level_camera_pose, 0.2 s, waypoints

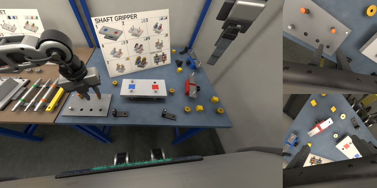R 235 167 287, 0 100 0, -56 0 -83, 110. L -201 332 230, 1 100 1, 95 -1 32, 34. Base. Head -6 54. Camera 428, 0 81 58, 100 0 0
R559542322500600500444500417110 L450583307501600501595499532034 B500500500 E500500

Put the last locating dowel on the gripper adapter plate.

R559542322499600500444499417110 L437585305501600500594499533034 E500499
